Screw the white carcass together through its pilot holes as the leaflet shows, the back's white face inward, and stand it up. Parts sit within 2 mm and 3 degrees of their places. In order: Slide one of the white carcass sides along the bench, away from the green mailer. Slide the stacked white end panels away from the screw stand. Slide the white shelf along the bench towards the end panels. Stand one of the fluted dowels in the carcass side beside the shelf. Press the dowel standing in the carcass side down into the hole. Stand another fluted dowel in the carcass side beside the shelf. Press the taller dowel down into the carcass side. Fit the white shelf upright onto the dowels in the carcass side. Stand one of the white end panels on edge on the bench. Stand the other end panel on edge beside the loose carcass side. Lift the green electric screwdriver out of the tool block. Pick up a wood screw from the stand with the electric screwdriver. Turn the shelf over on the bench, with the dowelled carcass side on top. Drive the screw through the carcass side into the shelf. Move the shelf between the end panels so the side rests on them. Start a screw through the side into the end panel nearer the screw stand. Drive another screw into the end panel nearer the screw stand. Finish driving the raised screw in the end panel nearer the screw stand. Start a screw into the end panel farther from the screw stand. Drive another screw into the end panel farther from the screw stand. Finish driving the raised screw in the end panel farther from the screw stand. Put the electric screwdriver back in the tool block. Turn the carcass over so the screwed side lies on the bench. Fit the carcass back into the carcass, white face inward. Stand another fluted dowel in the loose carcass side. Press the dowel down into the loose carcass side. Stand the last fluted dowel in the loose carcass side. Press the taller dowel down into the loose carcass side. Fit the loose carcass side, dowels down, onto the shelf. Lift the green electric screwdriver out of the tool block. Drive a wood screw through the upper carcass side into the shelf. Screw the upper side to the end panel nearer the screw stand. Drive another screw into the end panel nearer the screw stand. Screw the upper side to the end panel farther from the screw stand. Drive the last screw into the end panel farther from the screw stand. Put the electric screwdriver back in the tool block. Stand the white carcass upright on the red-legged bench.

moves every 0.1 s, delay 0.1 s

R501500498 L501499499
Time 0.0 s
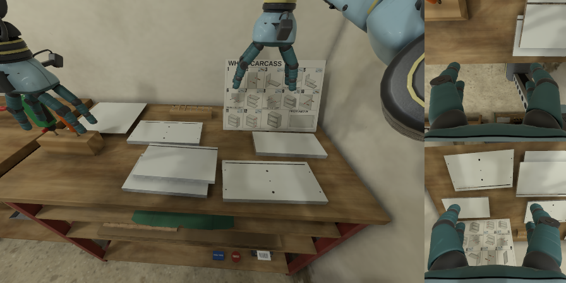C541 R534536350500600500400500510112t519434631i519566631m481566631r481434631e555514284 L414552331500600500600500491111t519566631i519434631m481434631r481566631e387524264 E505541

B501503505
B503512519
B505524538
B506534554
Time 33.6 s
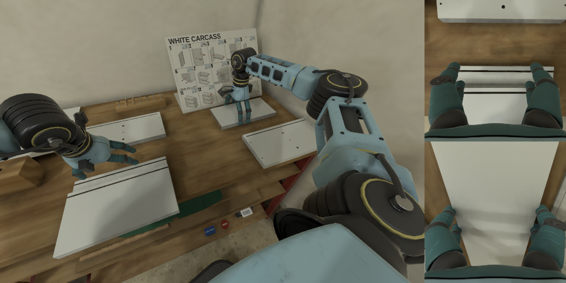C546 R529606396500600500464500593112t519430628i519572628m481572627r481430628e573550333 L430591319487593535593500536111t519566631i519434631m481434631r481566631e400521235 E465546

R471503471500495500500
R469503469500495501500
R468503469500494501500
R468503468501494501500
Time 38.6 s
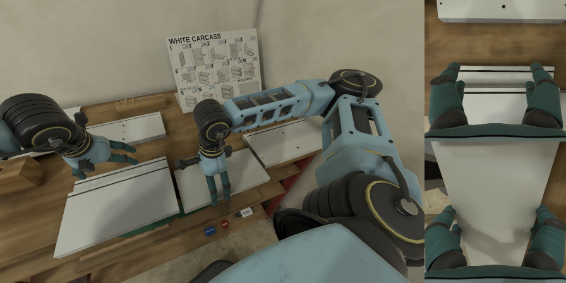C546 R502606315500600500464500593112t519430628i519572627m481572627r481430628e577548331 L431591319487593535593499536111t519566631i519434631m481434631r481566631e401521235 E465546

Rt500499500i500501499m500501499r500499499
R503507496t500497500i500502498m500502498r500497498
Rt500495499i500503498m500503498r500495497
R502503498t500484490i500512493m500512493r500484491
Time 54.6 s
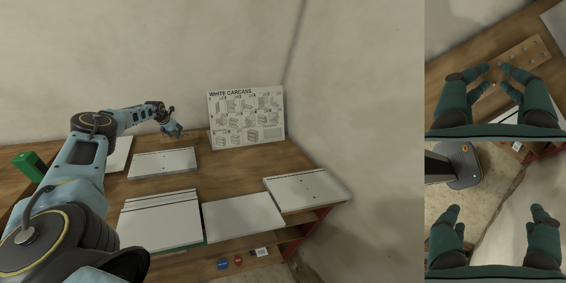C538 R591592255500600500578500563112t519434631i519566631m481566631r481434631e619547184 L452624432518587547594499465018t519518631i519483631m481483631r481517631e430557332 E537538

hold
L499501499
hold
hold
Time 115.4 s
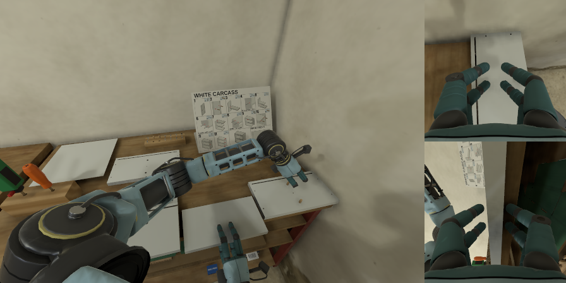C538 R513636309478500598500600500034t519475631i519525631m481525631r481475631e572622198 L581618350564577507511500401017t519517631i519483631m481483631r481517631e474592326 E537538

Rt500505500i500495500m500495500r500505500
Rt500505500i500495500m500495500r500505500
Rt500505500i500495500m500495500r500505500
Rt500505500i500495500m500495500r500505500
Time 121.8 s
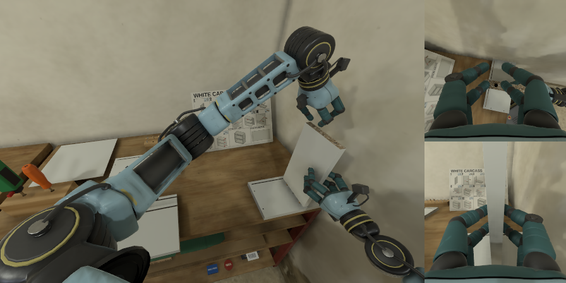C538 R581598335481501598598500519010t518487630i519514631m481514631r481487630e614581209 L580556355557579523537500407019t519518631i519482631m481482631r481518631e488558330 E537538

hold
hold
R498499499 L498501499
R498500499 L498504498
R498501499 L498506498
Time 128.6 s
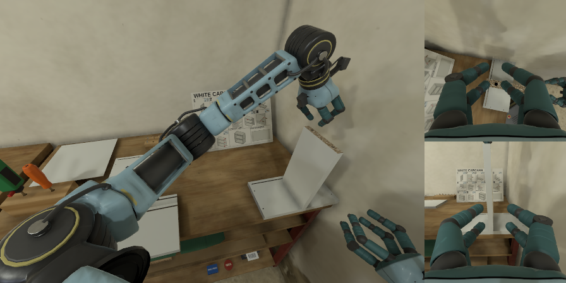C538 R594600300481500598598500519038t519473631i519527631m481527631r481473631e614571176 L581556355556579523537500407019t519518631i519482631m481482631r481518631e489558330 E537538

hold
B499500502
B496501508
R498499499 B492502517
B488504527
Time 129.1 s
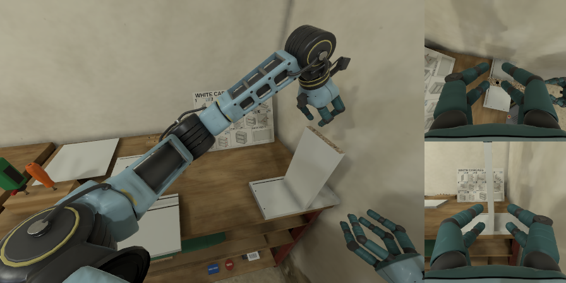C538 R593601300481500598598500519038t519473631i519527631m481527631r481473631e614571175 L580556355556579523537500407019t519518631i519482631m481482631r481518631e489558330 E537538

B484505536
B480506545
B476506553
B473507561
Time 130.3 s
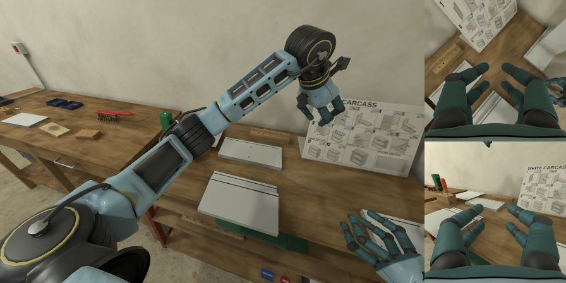C538 R593600300481500598598500519038t519473631i519527631m481527631r481473631e615571173 L580556355557579523537500407019t519518631i519482631m481482631r481518631e494558331 E537538

B462509585
B463509582
B465508579
B467508574
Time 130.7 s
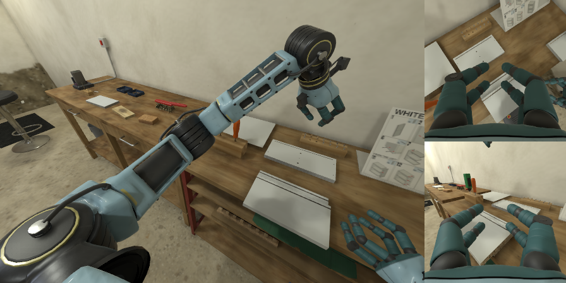C538 R594600300481500598598500519038t519473631i519527631m481527631r481473631e615571173 L581556355557579523537500407019t519518631i519482631m481482631r481518631e494558331 E537538

B470508569
B472507562
B475506555
B479506547
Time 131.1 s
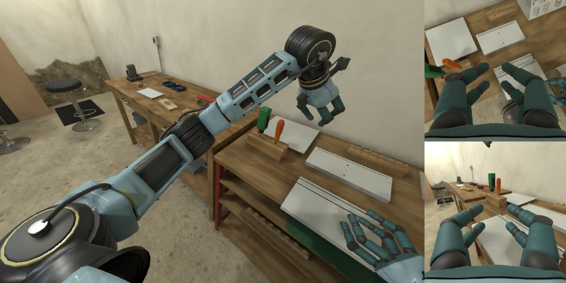C538 R594600300481500598598500519038t519473631i519527631m481527631r481473631e615571174 L581556355557579523537500407019t519518631i519482631m481482631r481518631e493558331 E537538

B483505538
B487504529
B491502520
B496501510
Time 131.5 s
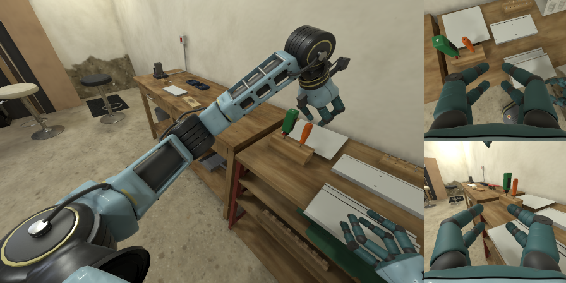C538 R594600300481500598598500519038t519473631i519527631m481527631r481473631e615571175 L581556355557579523537500407019t519518631i519482631m481482631r481518631e491558331 E537538

hold
hold
hold
hold
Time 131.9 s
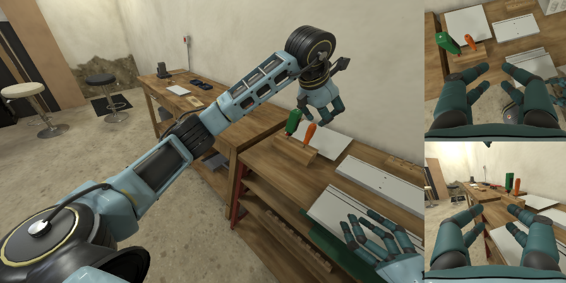C538 R593601300481500598598500519038t519473631i519527631m481527631r481473631e614571176 L581556355556579523537500407019t519518631i519482631m481482631r481518631e489558330 E537538

hold
hold
hold
hold
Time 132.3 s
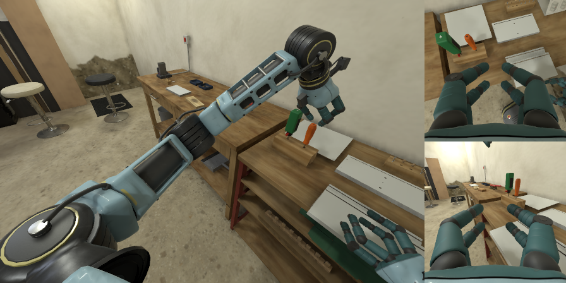C538 R594600300481500598598500519038t519473631i519527631m481527631r481473631e614571176 L581556355556579523537500407019t519518631i519482631m481482631r481518631e489558330 E537538

E491502
E468507
E434513
E400519
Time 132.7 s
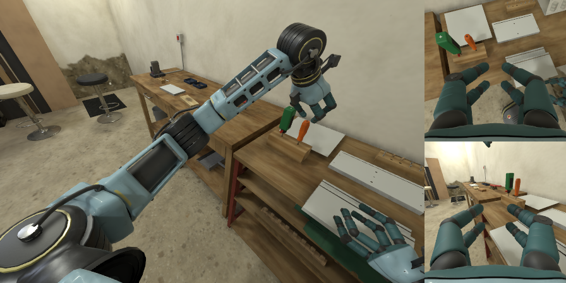C539 R589600305475500597597500525038t519473631i519527631m481527631r481473631e618571183 L573556359555579526543500410019t519518631i519482631m481482631r481518631e483558329 E533538

E374523
E362526
E366525
E387521
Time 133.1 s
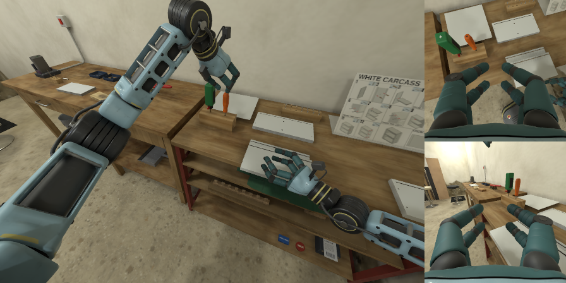C544 R542598339432500573573500568038t519473631i519527631m481527631r481473631e626569245 L502554379536579549581500442019t519518631i519482631m481482631r481518631e438556309 E504544

E420515
hold
hold
hold
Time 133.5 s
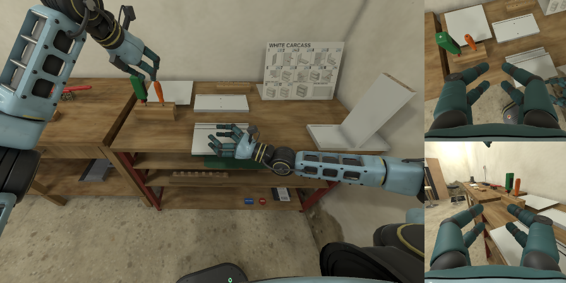C548 R505597347411500546546500589038t519473631i519527631m481527631r481473631e615568286 L454553371517579558596500472019t519518631i519482631m481482631r481518631e416555284 E485547

hold
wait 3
R499502496498503503500t500502500i500497500m500497500r500504499
R499505494496507508500t500506498i500491498m500491498r500510497
R500510490492512514500t500502500i500497500m500497500r500504499
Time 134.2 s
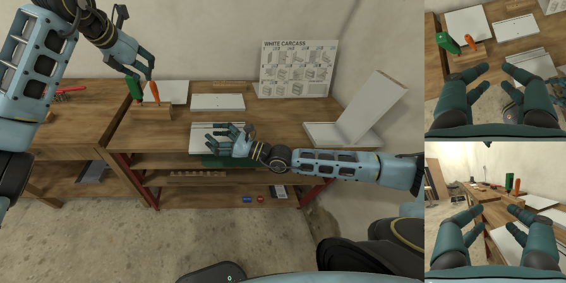C548 R503597347411500546546501589037t519474631i519527631m481527631r481473631e614568288 L452553371516579559596500473019t519518631i519482631m481482631r481518631e415555283 E484548

R501514488489516519500t500499500i500501500m500501500r500498500
R502519485485520524500t500497501i500504501m500504501
R503522484482523528500r500496501
R504523483480525532500
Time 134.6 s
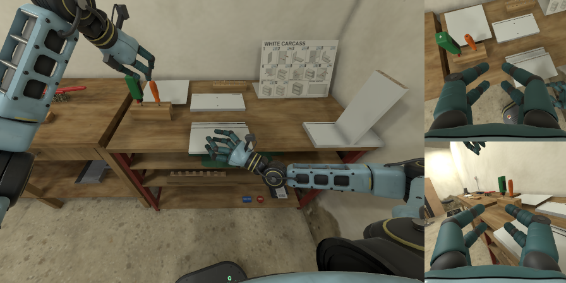C548 R504601344419490558556519581033t519475631i519524630m481524631r481476630e613574287 L452553371516579559596500473019t519518631i519482631m481482631r481518631e415555283 E484548

R505523484479525534500
R507522485479525536500
R507520487479523537500
R509518489479522538500e470541491
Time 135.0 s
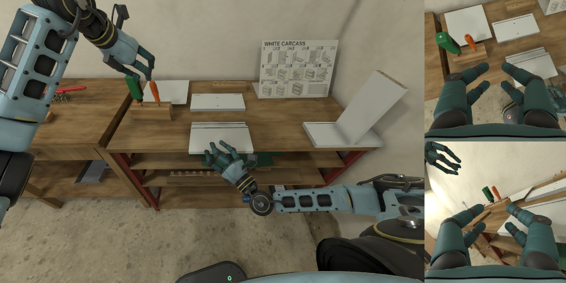C548 R506608340443481580561555557035t519474631i519526631m481526631r481474631e606588286 L452553371516579559596500473019t519518631i519482631m481482631r481518631e415555283 E484548

R509517492479521538500
R510516494480520537500
R509515496482518536500
R508514498484516533500
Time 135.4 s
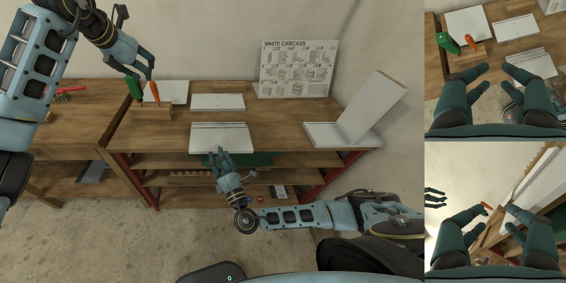C548 R509613338471483594542586529035t519474631i519526631m481526631r481474631e598600283 L452553371516579559596500473019t519518631i519482631m481482631r481518631e415555283 E484548

R507513500486514529500
R505513502488512523500
R503513503490510519500
R501512504492508514500
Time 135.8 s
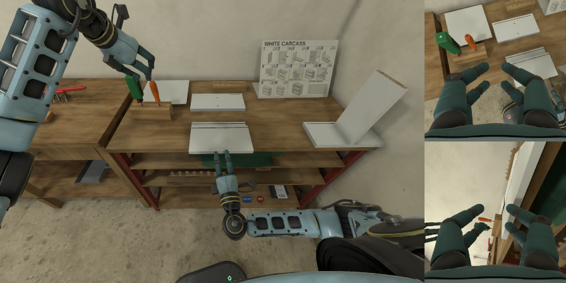C548 R512618338490492599514599509035t519474631i519526631m481526631r481474631e592606279 L452553371516579559596500473019t519518631i519482631m481482631r481518631e415555283 E484548

R500511503494505510500
R499508502496503506500
hold
hold
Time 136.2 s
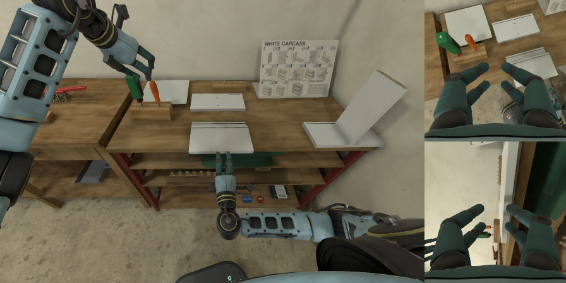C548 R513622340498499600501600501035t519474631i519526631m481526631r481474631e589609278 L452553371516579559596500473019t519518631i519482631m481482631r481518631e415555283 E484548

R500500499
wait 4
R501499499
hold
hold
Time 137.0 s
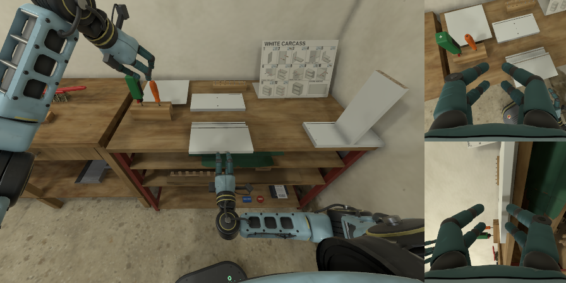C548 R513622340499500600500600500035t519474631i519526631m481526631r481474631e588609277 L452553371516579559596500473019t519518631i519482631m481482631r481518631e415555283 E484548

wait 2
R499503504
R499507508
R498511514
R499513518
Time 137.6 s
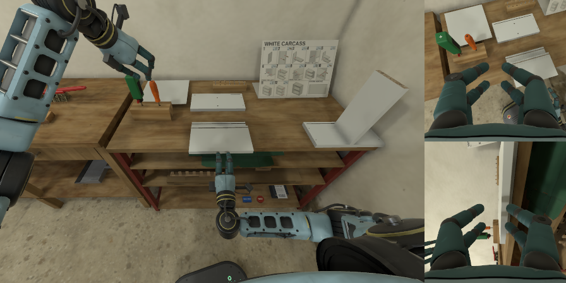C548 R513623341498500600500600500035t519474631i519526631m481526631r481474631e588609278 L452553371516579559596500473019t519518631i519482631m481482631r481518631e415555283 E484548

R499513522
R499511525
R499507527
R499504528
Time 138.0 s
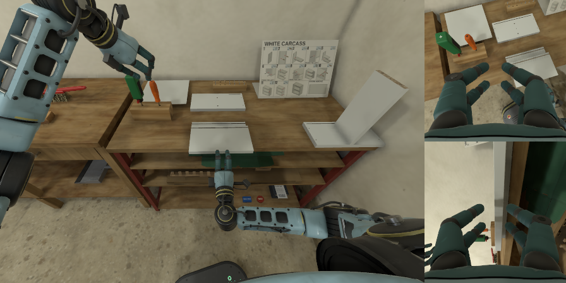C548 R512627347499499600500600501035t519474631i519526631m481526631r481474631e586609279 L452553371516579559596500473019t519518631i519482631m481482631r481518631e415555283 E484548

R499501527e494496513
R500500526
R500500522
R500499518
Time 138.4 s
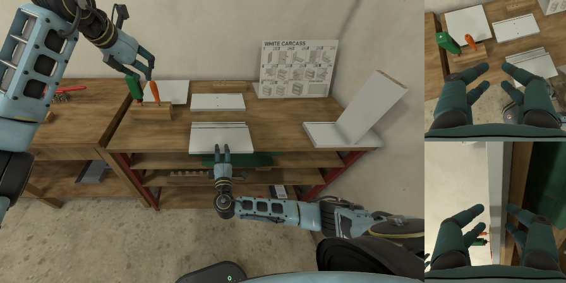C548 R512628356499500600500600500035t519474631i519526631m481526631r481474631e584609283 L452553371516579559596500473019t519518631i519482631m481482631r481518631e415555283 E484548

R500499512
hold
hold
hold
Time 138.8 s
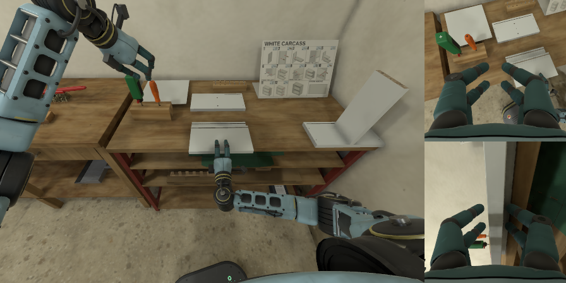C548 R512628361499500600500600500035t519474631i519526631m481526631r481474631e583608285 L452553370516579559596500473019t519518631i519482631m481482631r481518631e415555283 E484548

hold
Rt500505500i500495500m500495500r500505500
hold
Rm500495500
Rt500505500i500496500m500495500r500505500
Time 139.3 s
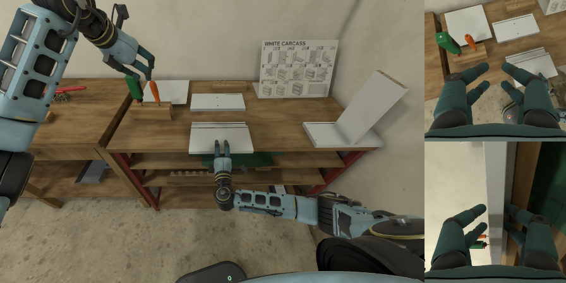C548 R512628361499500600500600500028t519478631i519522631m481522631r481478631e583608285 L452553370516579559596500473019t519518631i519482631m481482631r481518631e415555283 E484548

Ri500496500m500495500r500505500
Rt500505500i500496500m500495500
Rt500505500i500496500m500495500r500505500
Rt500505500i500496500m500495500r500505500
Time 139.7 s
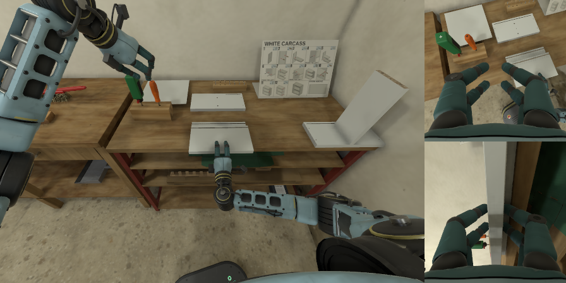C548 R512628361499500600500600500019t519483631i519518631m481517631r481483631e583608285 L452553370516579559596500473019t519518631i519482631m481482631r481518631e415555283 E484548

Rt500505500i500496500m500501500
Rt500501500i500499500m500498500r500501500
Rt500516492i500475488m500473487r500524488
Rt500531480i500456467m500454465r500543467
Rt500539468i500449447m500448445r500550447
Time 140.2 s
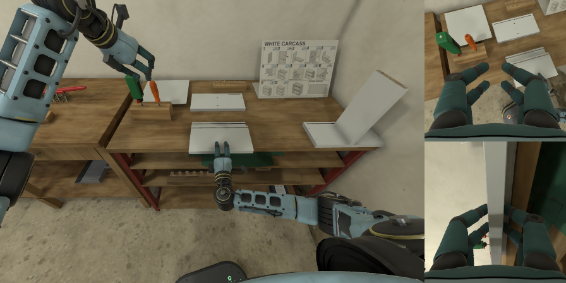C548 R512628361499500600500600500012t519487631i519515631m481515631r481487631e583608285 L452553371516579559596500473019t519518631i519482631m481482631r481518631e415555283 E484548

Rt500538470i500450449m500449446r500549448
hold
Rt499537471r500548449
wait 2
R500495497
R501490496
R505482496
R513475498
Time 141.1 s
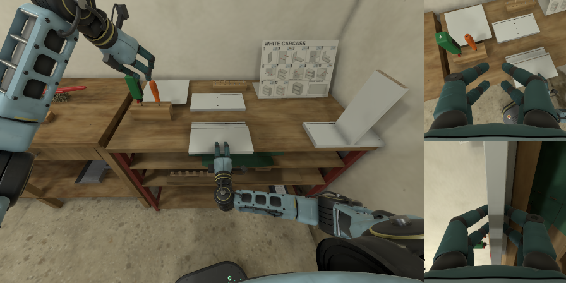C548 R512628361498501600500600499010t518488630i519514630m481514631r481488630e584608284 L452553370516579559596500473019t519518631i519482631m481482631r481518631e415554283 E484548

R528468503501500499500
R543463510501500497500
R558459517501500494500
R567458521502500490500
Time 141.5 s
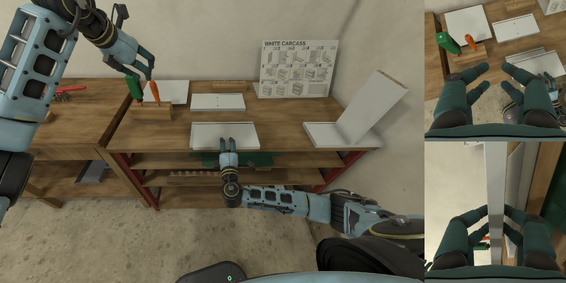C548 R519620361498501600501600499010t518488630i519514630m481514631r481488630e592603285 L452552370517579559596500473019t519518631i519482631m481482631r481518631e415555283 E484548

R572458523502500486500
R574459525502500481500
R574460526502501477500
R575461527502501474500
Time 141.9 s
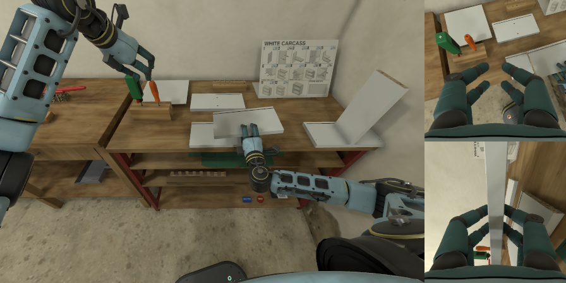C548 R540608368498501600514599499010t518488630i519514630m481514631r481488630e609586283 L452553370516579559596500473019t519518631i519482631m481482631r481518631e415555283 E484548

R575463528502501471500
R576466529502500469500
R575469531502500468500
R574472532502500467500
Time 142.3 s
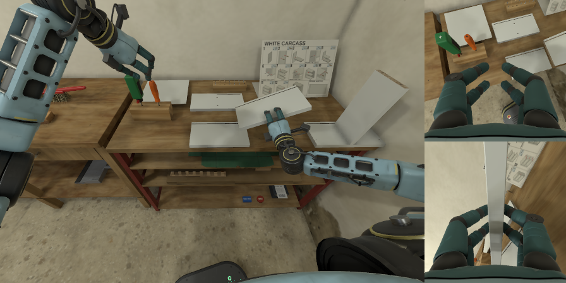C548 R564597378498501600542591500010t518488630i519514630m481514631r481488630e619565279 L452553370516579559596500473019t519518631i519482631m481482631r481518631e415555283 E484548

R572476532502500467500
R570480532502501466500
R566485532502501466500
R562490532502501465500
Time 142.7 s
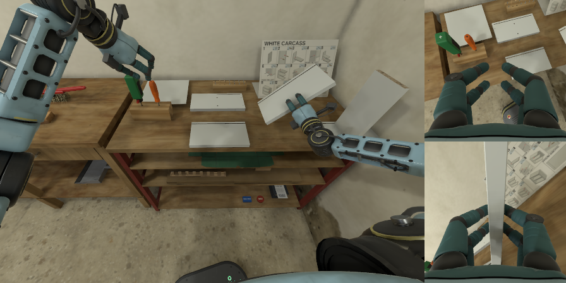C548 R586590388497500600571570502010t518488630i519514630m481514631r481488630e622553275 L452553370516579559596500473019t519518631i519482631m481482631r481518631e415555283 E484548

R557495532502500465500t501536472i500450448r500548450
R553500532501500466500
R548505531501501468500
R543509530502501470500
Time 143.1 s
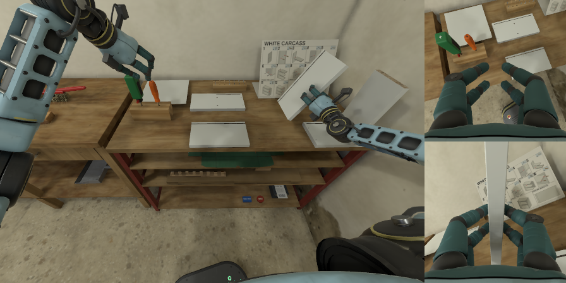C548 R605587399497500600592539503010t519488630i519514630m481514631r481488630e622554275 L452553370516579559596500473019t519518631i519482631m481482631r481518631e415555283 E484548

R537513528502501473500
R532516527501501477500
R526518524501501483500
R521518521501501489500
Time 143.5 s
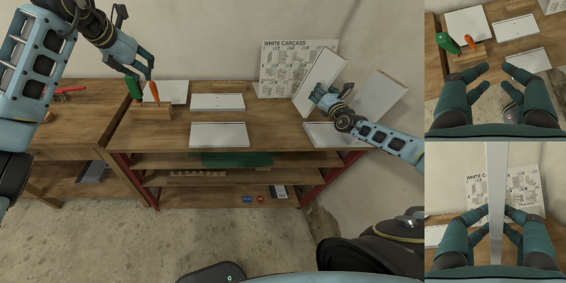C548 R618591408497500600599510503010t519488630i519514630m481514631r481488630e618564281 L452553370516579559596500473019t519518631i519482631m481482631r481518631e414555283 E484548

R514516516501500494500
R508512512
R503507507
hold
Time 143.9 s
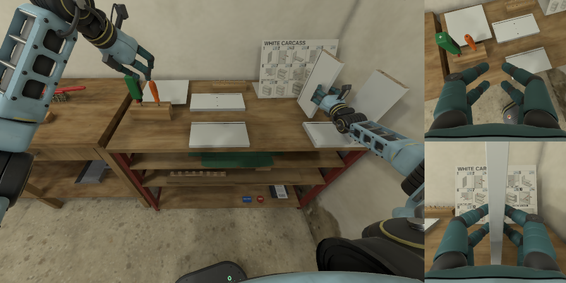C548 R625596415498500600600500502010t519488630i519514630m481514631r481488630e613571287 L452553370516579559596500473019t519518631i519482631m481482631r481518631e414555282 E484548

hold
hold
hold
hold
hold
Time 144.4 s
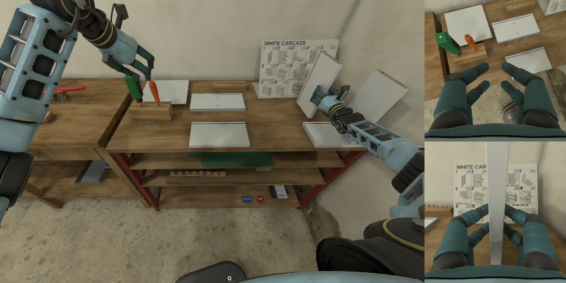C548 R625597416497500600600500503010t519488630i519514630m481514631r481488630e612572289 L452553370516579559596500473019t519518631i519482631m481482631r481518631e414555283 E484548

hold
R497496497
R496496496
hold
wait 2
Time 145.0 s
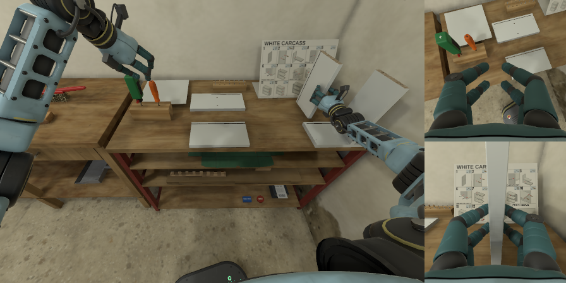C548 R625597416497501600600500503010t519488630i519514630m481514631r481488630e612572289 L452553370516579559596500473019t519518631i519482631m481482631r481518631e415555283 E484548

hold
R498500498t499536473m500450446
R498504498502501499500
R498508499
R498509499502501499500
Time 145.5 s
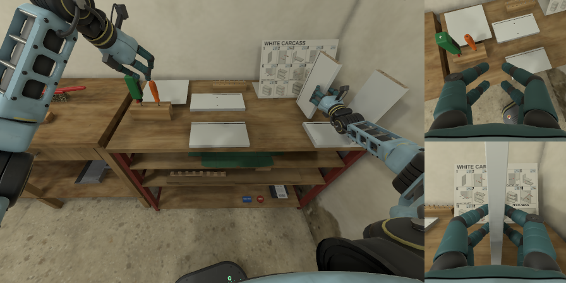C548 R624598416498500600600500502010t519488630i519514630m481514631r481488630e612572289 L452553370516579559596500473019t519518631i519482631m481482631r481518631e415555283 E484548

R498509499
R498508498
hold
hold
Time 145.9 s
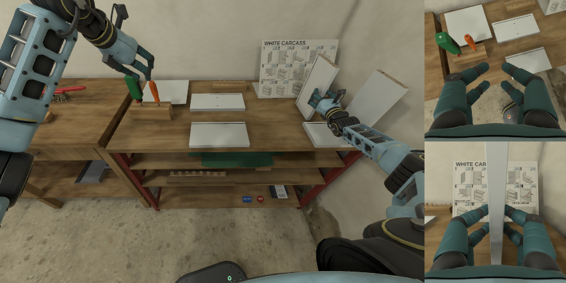C548 R624601416498499600600499502010t519488630i519514630m481514631r481488630e610574290 L452553370516579559596500473019t519518631i519482631m481482631r481518631e415555282 E484548

hold
hold
R498499498t500521489i500467479m500466478r500532480
Rt500501500i500501500m500499500r500499500
Rt500498500i500502500m500502500r500498500
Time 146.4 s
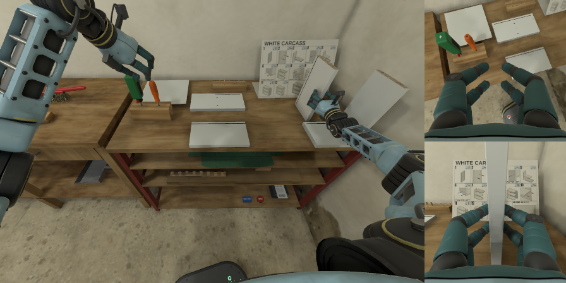C548 R624602416498499600600499502011t519487630i519515630m481515631r481487630e609575291 L452553370516579559596500473019t519518631i519482631m481482631r481518631e415555283 E484548

Rt500496500i500504500m500504500r500496500
Rt500489500i500509500m500510500r500489500
Rt500486500i500512500m500512499r500486500
Rt500490500i500508500m500509499r500490500
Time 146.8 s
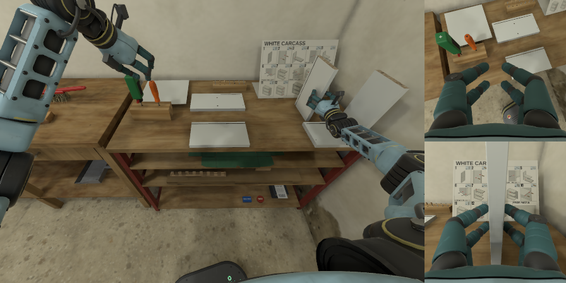C548 R624602416498499600600499502026t519480630i519521631m481521631r481480630e609575291 L452553370516579559596500473019t519518631i519482631m481482631r481518631e415555283 E484548

Rt500496500m500504500
R499498498r500499500
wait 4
Rt500500501
R500499498
hold
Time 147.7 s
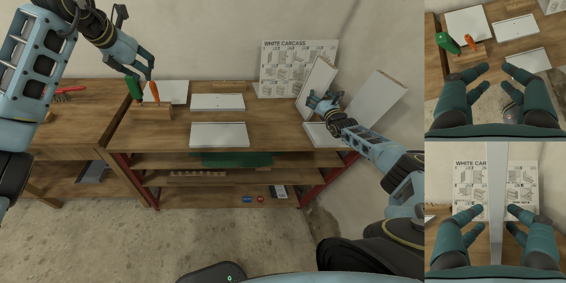C548 R624602416498499600600499502038t519473631i519527631m481528631r481473630e609575291 L452553370516579559596500473019t519518631i519482631m481482631r481518631e415555283 E484548

hold
hold
R499499493t500494500i500506500m500506500r500494501 L497490497
R499499486t500484500i500516500m500515500r500484501 L494480495
